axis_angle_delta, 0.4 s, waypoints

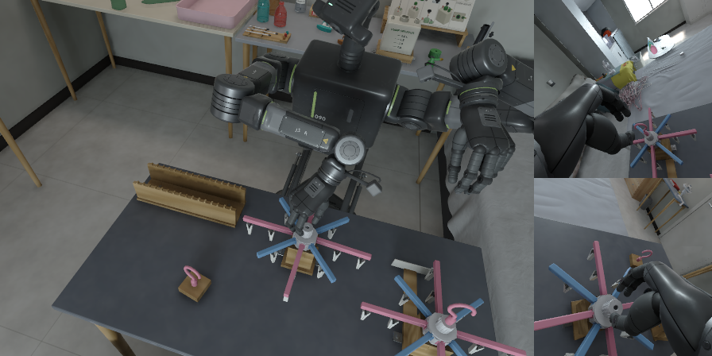R 493 50 168, -1 2 -100, 84 -54 -2, 36, tips 15 21 124, 24 72 125, 6 72 125, -10 40 65, -22 40 58. L 466 298 420, 34 7 -94, -87 -37 -34, 23, tips 15 -27 125, 24 -65 126, 7 -66 125, -10 -40 66, -22 -39 59. Base. Camera 1001 114 861, -64 -23 -73, -39 92 6

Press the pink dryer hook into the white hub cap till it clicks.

right position: 5.7 -8.4 3.0; rotation: 0.56 -0.21 0.80 10.4; gripper: 3.6; thumb: 0.0 0.0 0.0; index: 0.0 -0.1 -0.1; middle: 0.0 0.0 0.1; ring: 0.0 0.0 0.0; little: 0.0 0.0 0.1
left position: 0.0 -0.1 0.0; rotation: -0.24 0.52 0.82 0.7; gripper: 2.4; thumb: 0.0 0.0 0.0; index: 0.0 0.0 0.0; middle: 0.0 0.0 0.0; ring: 0.0 0.0 0.0; little: 0.0 0.0 -0.1
base: 0.0 0.0 0.0
